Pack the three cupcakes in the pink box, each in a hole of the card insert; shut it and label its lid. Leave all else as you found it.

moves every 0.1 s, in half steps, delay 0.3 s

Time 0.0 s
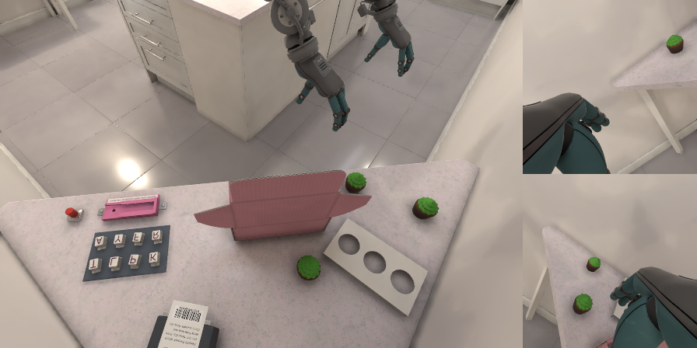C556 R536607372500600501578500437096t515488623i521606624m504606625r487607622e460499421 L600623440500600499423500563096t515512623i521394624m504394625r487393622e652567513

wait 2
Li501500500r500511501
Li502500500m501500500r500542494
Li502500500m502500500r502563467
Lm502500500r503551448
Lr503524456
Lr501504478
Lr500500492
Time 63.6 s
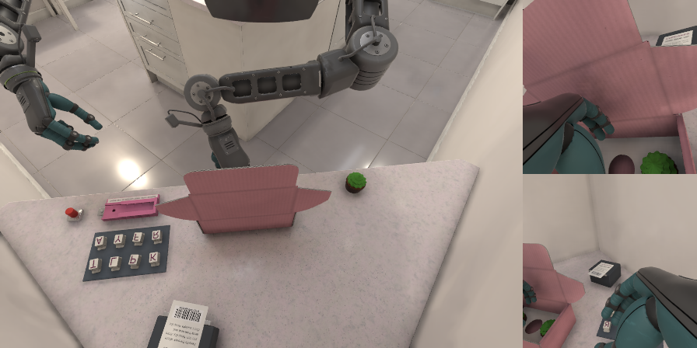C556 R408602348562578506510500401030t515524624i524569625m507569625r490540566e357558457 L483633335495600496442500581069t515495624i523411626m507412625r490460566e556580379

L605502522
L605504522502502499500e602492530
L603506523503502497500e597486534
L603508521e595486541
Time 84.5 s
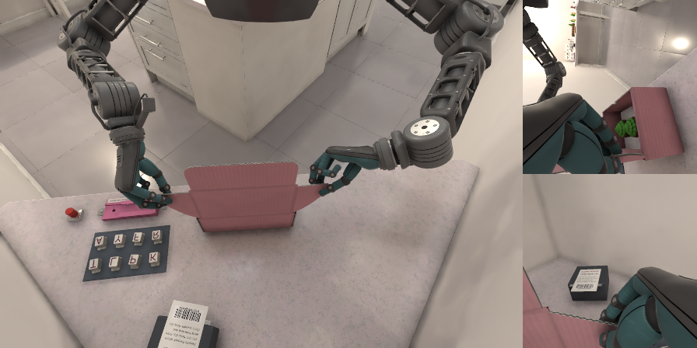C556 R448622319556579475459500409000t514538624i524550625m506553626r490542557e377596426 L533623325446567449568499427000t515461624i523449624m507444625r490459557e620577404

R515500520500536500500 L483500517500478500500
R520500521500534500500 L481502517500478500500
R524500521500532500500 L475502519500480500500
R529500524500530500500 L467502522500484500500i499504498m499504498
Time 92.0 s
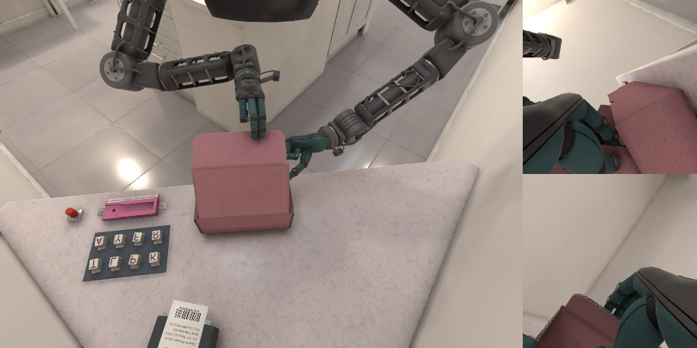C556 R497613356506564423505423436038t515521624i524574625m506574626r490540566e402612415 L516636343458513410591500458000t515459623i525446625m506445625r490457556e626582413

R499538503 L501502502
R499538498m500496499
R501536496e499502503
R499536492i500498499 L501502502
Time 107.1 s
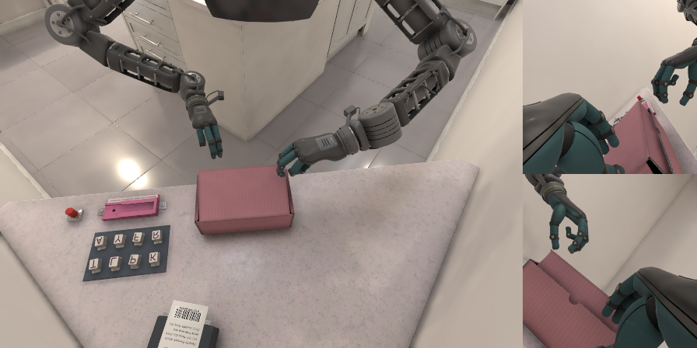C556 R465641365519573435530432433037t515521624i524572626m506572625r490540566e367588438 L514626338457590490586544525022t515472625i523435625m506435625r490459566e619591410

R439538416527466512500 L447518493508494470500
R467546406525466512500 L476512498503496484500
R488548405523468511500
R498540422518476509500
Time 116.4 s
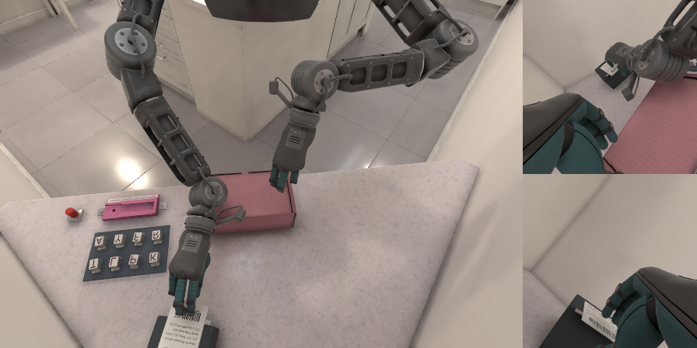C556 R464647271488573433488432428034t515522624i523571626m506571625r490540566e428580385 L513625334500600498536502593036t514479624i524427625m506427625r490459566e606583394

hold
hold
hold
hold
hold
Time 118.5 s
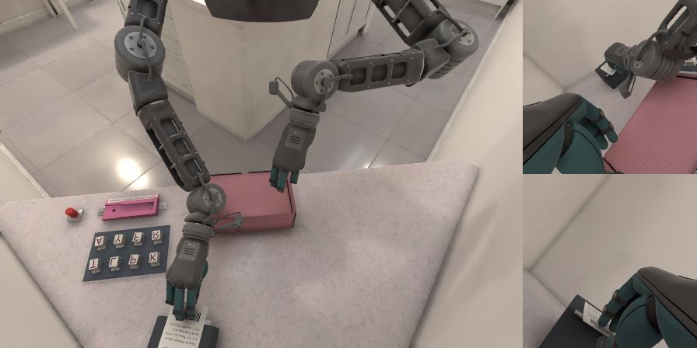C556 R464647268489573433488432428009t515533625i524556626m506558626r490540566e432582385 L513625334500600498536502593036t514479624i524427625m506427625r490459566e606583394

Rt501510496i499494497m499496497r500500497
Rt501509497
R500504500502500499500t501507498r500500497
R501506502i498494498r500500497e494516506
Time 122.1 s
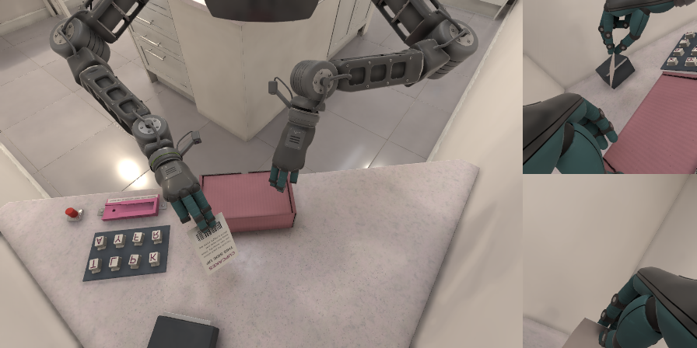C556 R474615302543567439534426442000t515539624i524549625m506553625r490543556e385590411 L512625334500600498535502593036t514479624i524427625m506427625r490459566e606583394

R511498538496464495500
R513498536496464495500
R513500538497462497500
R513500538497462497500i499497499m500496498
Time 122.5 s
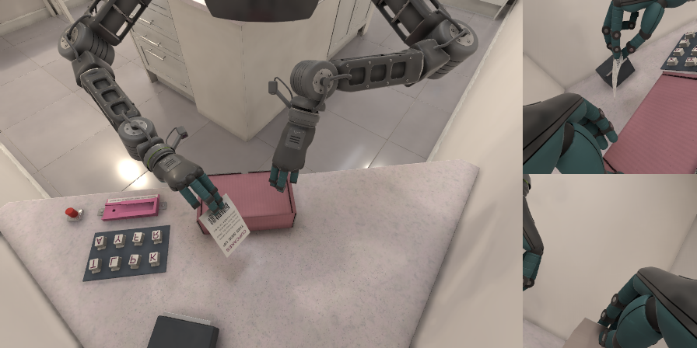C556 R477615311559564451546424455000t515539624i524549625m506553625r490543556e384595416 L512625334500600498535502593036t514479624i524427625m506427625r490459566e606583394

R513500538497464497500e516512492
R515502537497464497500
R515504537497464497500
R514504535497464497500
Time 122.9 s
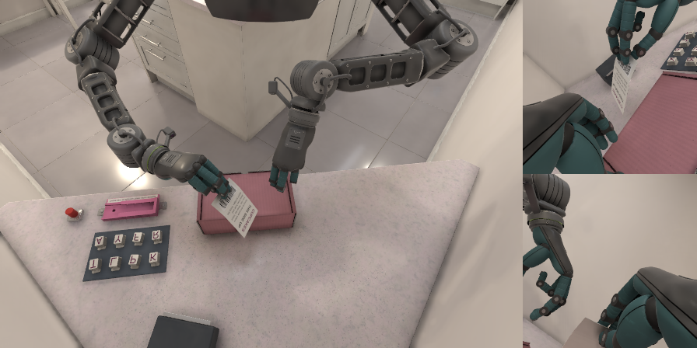C556 R480614320572561467554421471000t515539624i524549625m506552625r490543556e386598416 L512625334500600498535502594036t514479624i524427625m506427625r490459566e606583394

R514504533497466497500
R512504530497470497500
R510504522497478499500
R506502511
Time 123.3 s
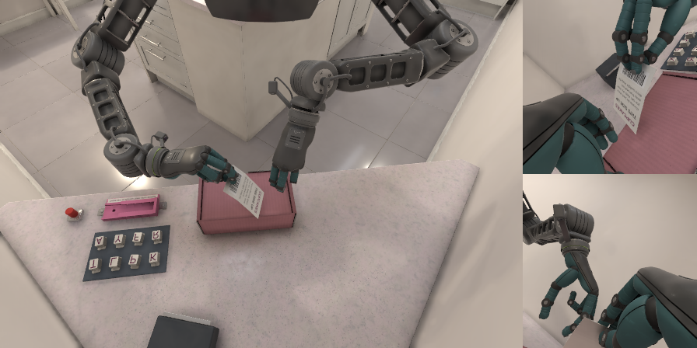C556 R484615329580558487558419491000t515539624i524550625m507552625r490543556e391600412 L512625334500600498535502594036t514479624i524427625m506427625r490459566e606583394

R501502504
hold
hold
R500514500500498500500
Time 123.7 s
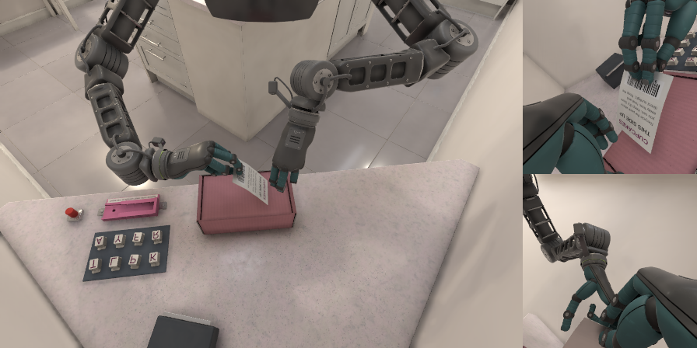C556 R486615333582557497557418499000t515539624i524550625m507552625r490543556e393600411 L512625334500600498535502593036t514479624i524427625m506427625r490459566e606583394

R497530503 L497502499
R493538505 L483508500
R486538503 L466516499
R478534499 L452522496
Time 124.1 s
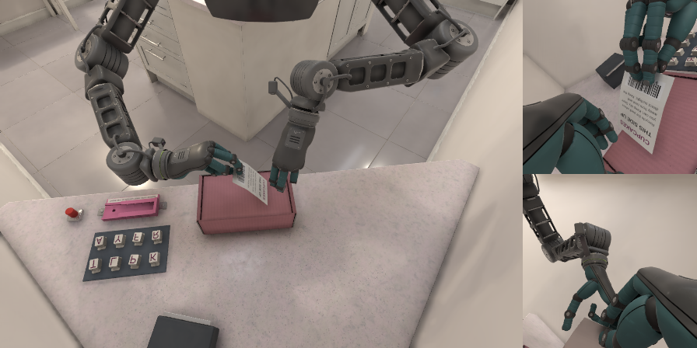C556 R485616334582557497557418500000t515539624i524550625m507552625r490543556e394600410 L512625334500600498535502593036t514479624i524427625m506427625r490459566e606583394

R473532497 L447524493
R473532497 L447526493
R476534498500498500500 L452528496500498500500
R485534499 L467528497
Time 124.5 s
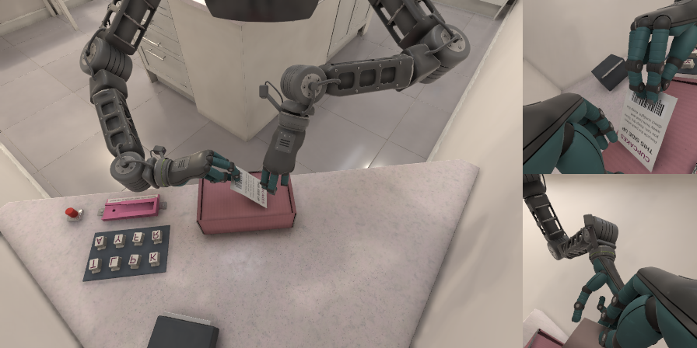C556 R483624334582557497557418500000t515539624i524550625m507552625r490543556e395603412 L506628334500600498535502593036t514479624i524427625m506427625r490459566e600586391

R493532498 L483528500
R498520501 L496528499
L500528500
L500524500e501502502
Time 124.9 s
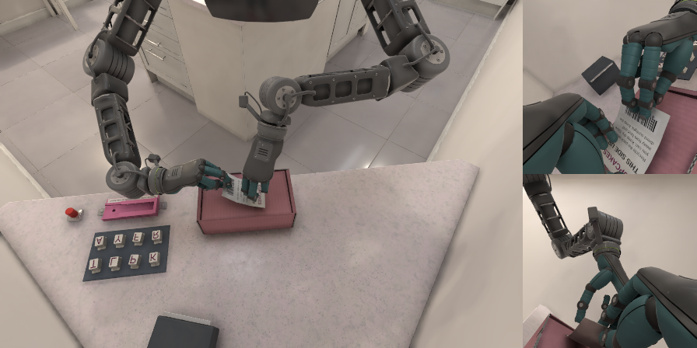C556 R478631334582557498557418500000t515539624i524550625m507552625r490543556e396604412 L496634333500600499535501594036t514479624i524427625m506427625r490459566e591589388

L500520500
L502518499
hold
hold
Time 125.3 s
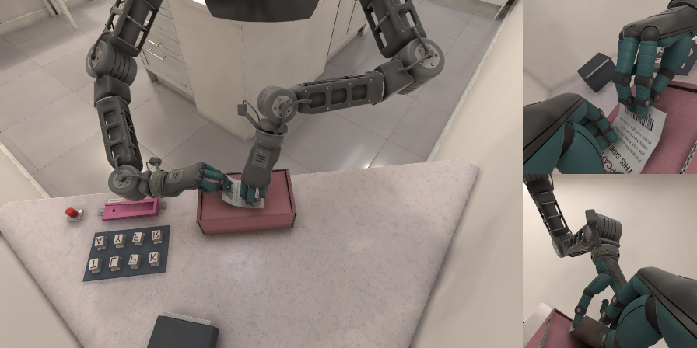C556 R478634334582557498557418500000t515539624i524550625m506551624r490543556e397605412 L495639333500600498535502594036t514479624i524428625m506427625r490459566e590591389

Rt500508498m500499500 Li500496502
Rt500506498i499497499
Rt500502500i500499500 Li499495502
Rt500499500i500501500m500501500 Li500494502
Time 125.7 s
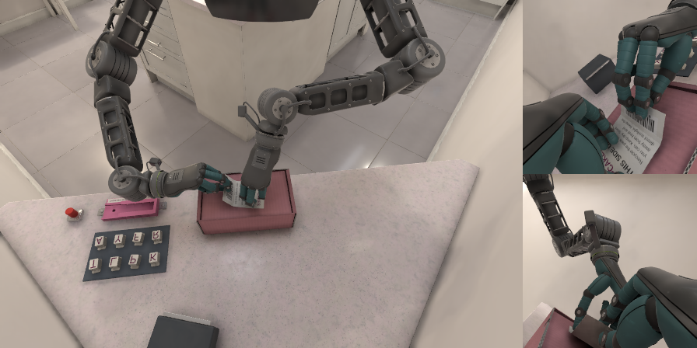C556 R478634333582557498557418500000t515538624i524550625m506551624r490543556e397605412 L495639332499600497535503594034t514479624i524431624m506428625r490459566e590591389

Rt500497500i500503500m500503500 Li500493502
Rt500496499i500505499m500506499
Rt501494499i501514500m500509500r500498504 Li500492501
Rt501495499i500513501m500508501r500497506
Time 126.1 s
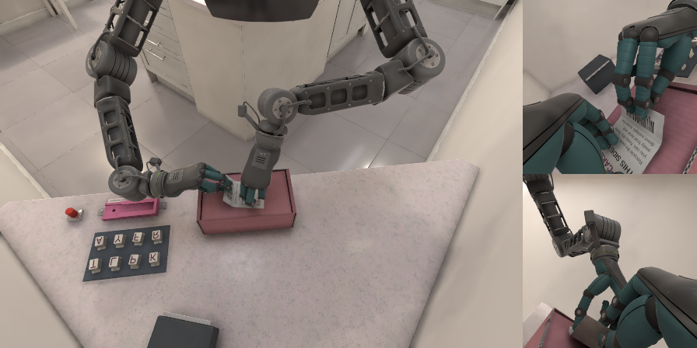C556 R478634334582557498557418500000t514536625i524551626m507551625r490543556e397605412 L495639332498600497535503594034t514479624i523431625m506428625r490459566e590591389

Rt501496499i500508500r500497507 Li500491501
R498500501501500502500r500499506
R498500501500500511500m500501500 Li501490501
R500498500501500521500t501502500 L503514503m500501500
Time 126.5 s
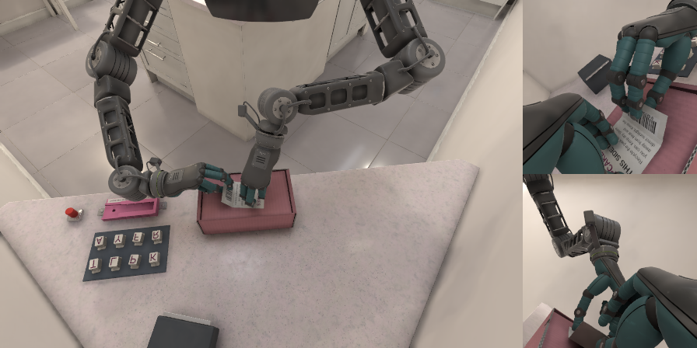C556 R478634334582557498557418500017t515528624i524560626m507560624r490541559e397605412 L495639332499600497535503594035t514479624i523430625m506427625r490459566e590591389

R499496498502502529500r500501501 Li501490501
R500496500501500534500t501503500
R498496501500500536500t500503500 Li501490501
R497496499499500534500t500503500 Li501490501
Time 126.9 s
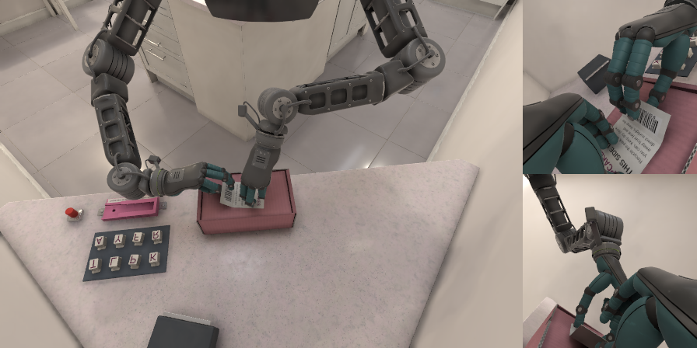C556 R478634334578563498563422500022t515525624i524562625m507562625r490540565e395602411 L495639332499600497535503594035t514479624i523429625m506427625r490459566e590591389

R491494499500500525500t500503500 Li501489501
R483492500501500515500
R477490500 Li500491501
R473488501 Li499495501
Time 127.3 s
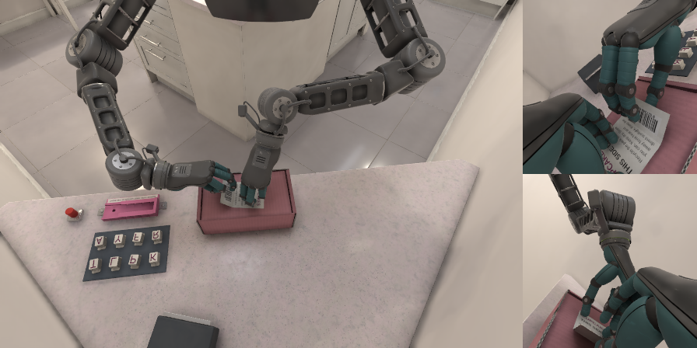C556 R478635334560580499580440500019t515528624i524562625m507562625r490541566e391595409 L495639332499600497535503594036t514479624i524429625m506427625r490459566e590591389

R466478501 Li499498501
R461474503t500502500 Li499500501
R448462503 Li499502500
R433454502t500501500 Li499503500
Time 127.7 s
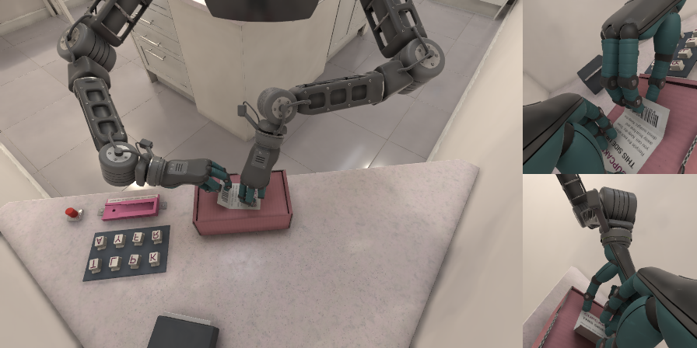C556 R474633333555584499584445500017t515530624i524562625m507562625r490541566e388592409 L495639332498600497535503594039t514479624i525421626m506428625r490459566e590591389

R420448503 Li499505499
R420452503 Li499506499
R436462504 Li499507499
R456474503 Li498508500
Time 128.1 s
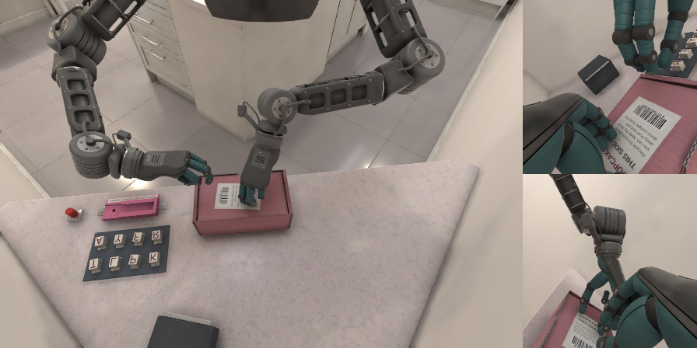C556 R463625334555584499584445500016t515531624i524562625m507562625r490541566e382587412 L495639332498600497535504594039t514479624i524421626m506428625r490459566e590591389

R480488503 Li498509500m500499501
R494496502 Li499509500
Li499509499m500499500
Li499508499
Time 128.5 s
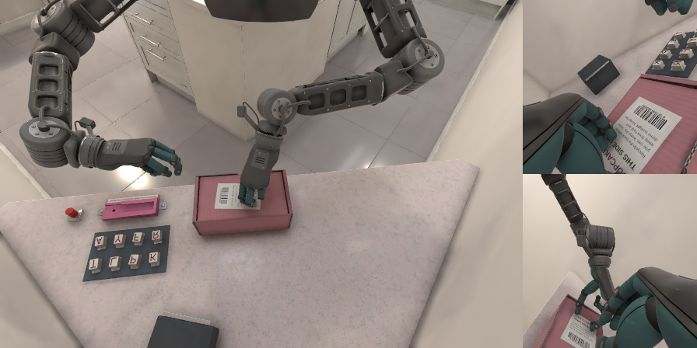C556 R449616334555584499584445500016t515531624i524562625m507562625r490541566e377583416 L495639332498600497535504594038t514479624i524423626m506429625r490459566e590591389

Li499507499
L506514506503500497500
R501504504
R502504506 Li500505499m500499500
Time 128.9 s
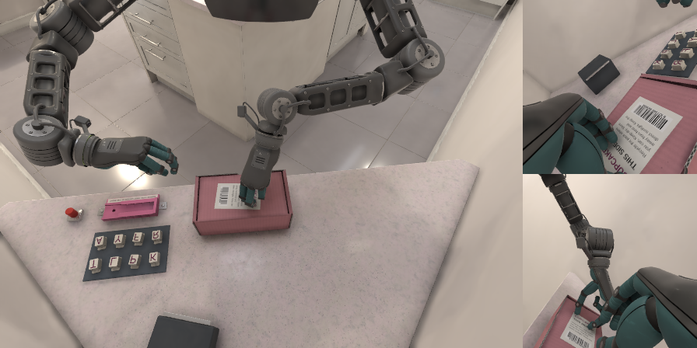C556 R448616334555584499584445500016t515531624i524562625m507562625r490541566e377582416 L495639332499600497535503594036t514479624i523428626m506428625r490459566e590591389

hold
Lm500499501
hold
Li500503500
L500504506i500501500m499499501
L491490505i500499500
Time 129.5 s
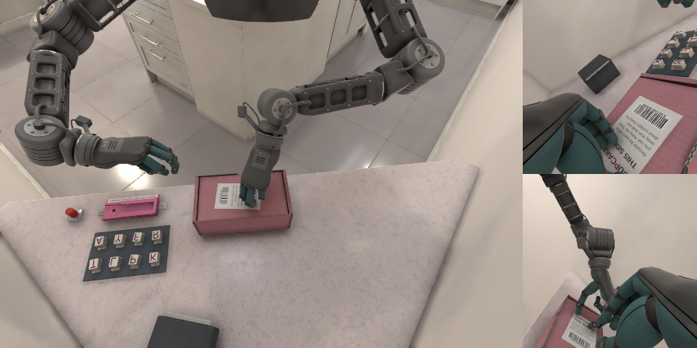C556 R448616334555584499584445500016t515531624i524562625m507562625r490541566e377582416 L495639332499600497535504594035t514479624i523430625m507428625r490459566e590591389

L472484499i500497500
L446488491i500496500
L444502492m501501500
L465518495
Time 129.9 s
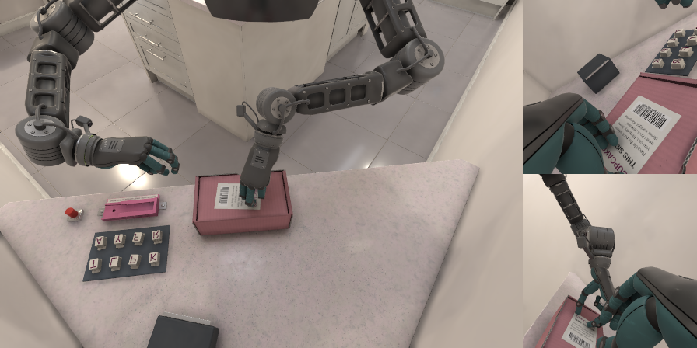C556 R448616335555584499584445500016t515531624i524562625m507562625r490541566e377582416 L494639333500600498535502594034t514479624i523432625m506426626r490459566e589591388

L489522500
L500512500
L497502503i500499501
L491490503
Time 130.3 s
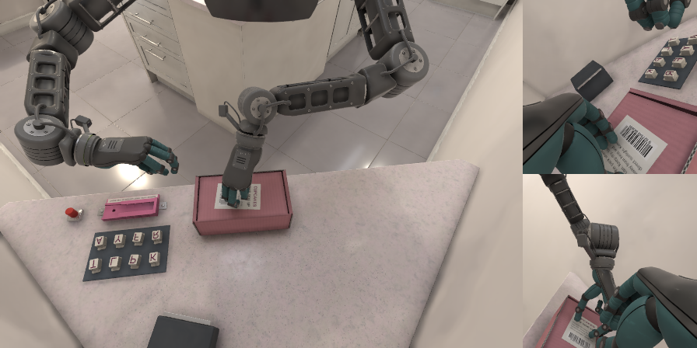C556 R448616335555584499584445500016t515531624i524562625m507562625r490541566e377582416 L485639331500600498535502594036t514479624i523428625m506427626r490459566e580592386

L475486500i501499501
L458492496e462490488
L458504496
L476516498
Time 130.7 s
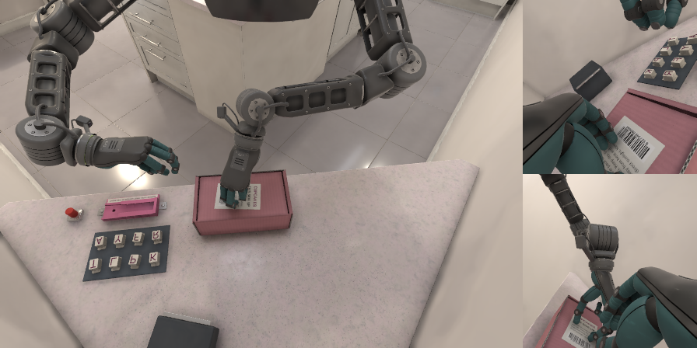C556 R448616335555584499584445500016t515531624i524562625m507562625r490541566e377582416 L483639331500600498535502594036t514479624i523427626m507428625r490459566e579592386

L494518500
L500510500
L501510502i500499500
hold
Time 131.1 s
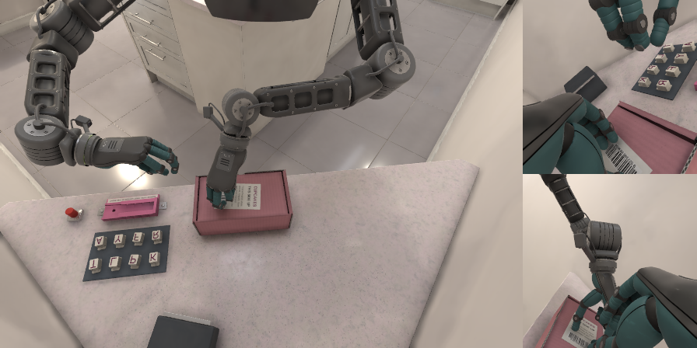C556 R448616335555584499584445500016t515531624i524562625m507562625r490541566e377582416 L476639331500600498535502594036t514479624i524428626m507428625r490459566e572591384

hold
Rt500488500i500512500m500512500 L503486503t501512501i500485500m500485500
Rt500478500i500521500m500521500 L506462506i499482500m499482500
Ri500520500m500520500 L522436514i500488499m500487499
L543424525i500498500m500498500
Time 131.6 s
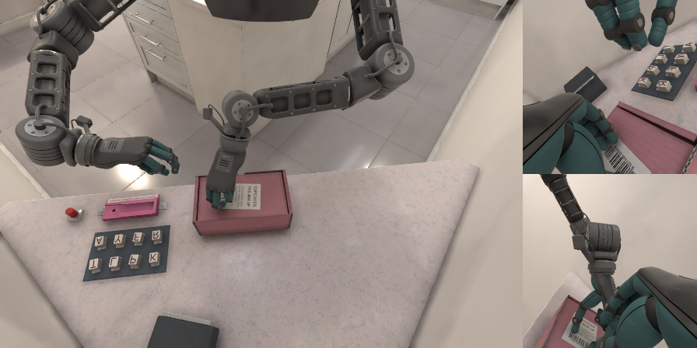C556 R448616335555584499584445500016t515531624i524562625m507562625r490541566e377582416 L476639330500600497535503594035t514479624i524429625m506429625r490459566e572592384

R502500499i500504500 L565426534i500502500e569472503
L578436542i500502500m500503500e580472510
L582442546
L577444545m500501500
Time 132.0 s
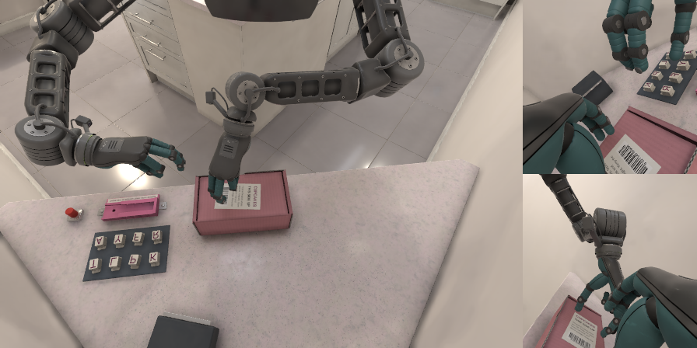C556 R448616335555584499584445500059t515510624i524584625m507584625r490541566e377582416 L482625334500600498535502594062t515490625i524414625m506414625r490459566e581587384

L561454536
L542468523
L521484512
L508494504
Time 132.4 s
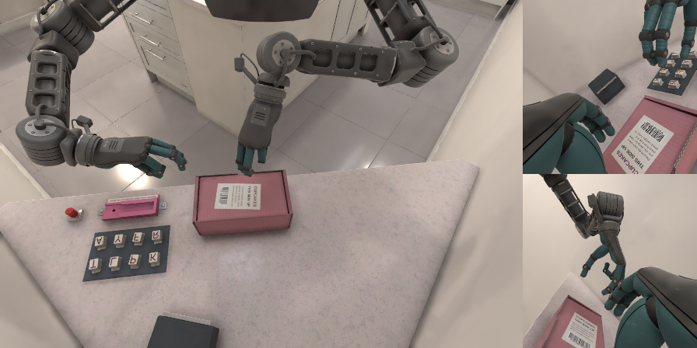C556 R448616335555584499584445500060t515509624i524584625m507584625r490541566e377582416 L497614343500600498535502594060t515491625i524415625m506416625r490459566e594583387

hold
hold
hold
hold
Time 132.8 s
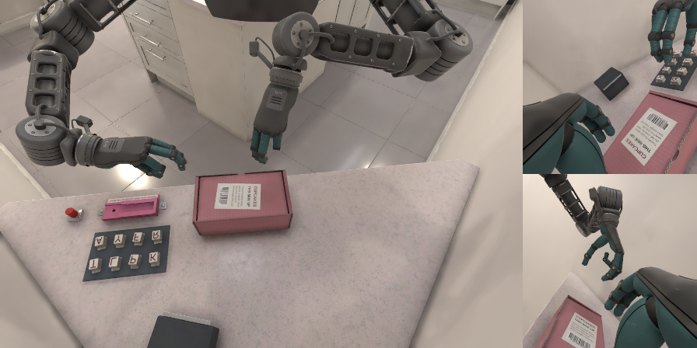C556 R448616335555584499584445500060t515509624i524584625m507584625r490541566e377582416 L503610346500600498535502594060t515491625i524415625m506416625r490459566e600581389

R499500498
hold
R499498498
hold
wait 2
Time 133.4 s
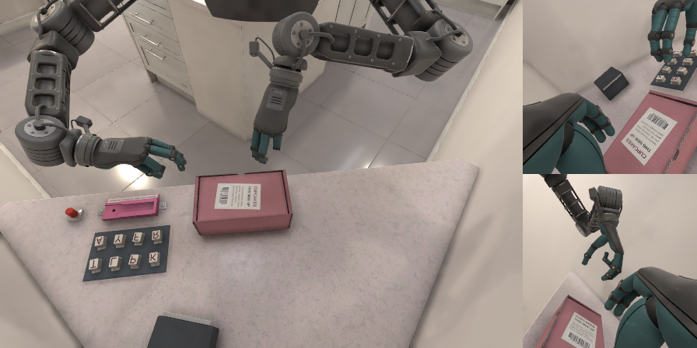C556 R448616334555584499584445500060t515509624i524584625m507584625r490541566e377582416 L503610346500600498535502594060t515491625i524415625m506416625r490459566e599581389

hold
hold
hold
hold
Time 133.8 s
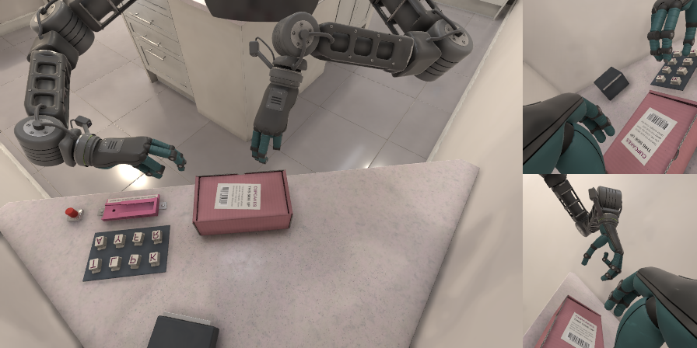C556 R448616334555584499584445500060t515509624i524584625m507584625r490541566e377582416 L503610346500600498535502594060t515491625i524415625m506416625r490459566e599581389

hold
hold
hold
hold
